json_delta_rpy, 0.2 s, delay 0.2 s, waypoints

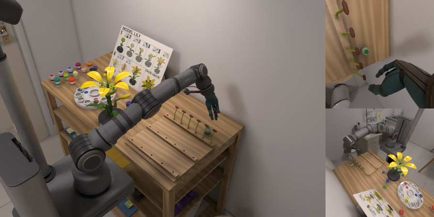R 616 -129 153, -42 -64 -64, 83 1 -56, 9, tips 18 22 105, 18 59 105, 5 28 64. Base. Camera -238 -669 1022, 54 55 -64, 71 -70 0

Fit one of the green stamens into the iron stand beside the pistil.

{"arm": {"position": {"x": 0.8, "y": -1.4, "z": -2.1}, "rotation": {"roll": 0.0, "pitch": 0.1, "yaw": 0.0}, "grip": 0.10, "thumb": {"thumb_x": -0.1, "thumb_y": 0.1, "thumb_z": 0.0}, "index": {"index_x": 0.0, "index_y": -0.1, "index_z": 0.0}, "middle": {"middle_x": 0.0, "middle_y": 0.1, "middle_z": 0.2}}, "base": {"forward": -0.1, "left": -0.5, "turn_left": 0.0}}
